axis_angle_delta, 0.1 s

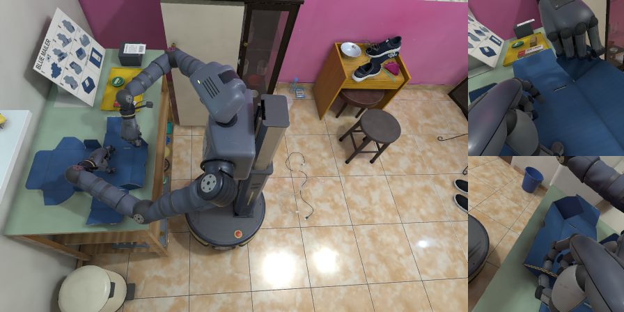R 439 -106 47, -9 -1 -100, -2 100 0, 0, tips 19 35 107, 21 51 106, 6 45 63, -10 43 56, -22 42 51. L 544 -21 16, -36 -21 -91, -8 98 -19, 48, tips 18 -1 114, 14 -85 118, 6 -44 74, -10 -40 66, -21 -39 59. Base. Camera 88 562 1184, -8 -47 -88, -100 1 8

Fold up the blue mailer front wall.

right position: 0.1 0.0 0.1; rotation: -0.50 0.79 0.37 0.1; thumb: 0.0 -0.1 0.0; index: -0.2 0.2 0.0; middle: 0.0 0.0 0.0; ring: 0.0 0.0 0.0; little: 0.0 0.0 0.0
left position: -0.1 0.0 -0.7; rotation: -0.99 0.12 0.01 0.7; gripper: 5.0; thumb: -0.8 0.2 0.1; middle: 0.0 0.0 0.0; ring: 0.0 0.0 0.0; little: 0.0 0.0 0.0
base: 0.0 0.0 0.0
